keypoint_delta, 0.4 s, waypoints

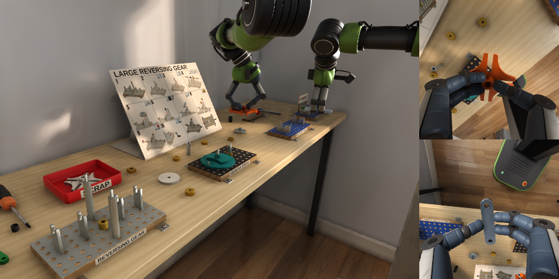R 350 223 867, 0 100 0, -45 0 -89, 13, tips 0 -16 129, 12 15 130, -12 14 130. L 117 224 892, 0 100 0, 100 0 -2, 12, tips 0 15 129, 12 -14 130, -12 -14 131. Base. Camera 1177, 1 35 94, 100 -2 0

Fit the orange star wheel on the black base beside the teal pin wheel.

R500500500495500489507500513t500506497i500496498m500494497 L501500500488500501511500500t500496498i500503498m500505498 B520473620
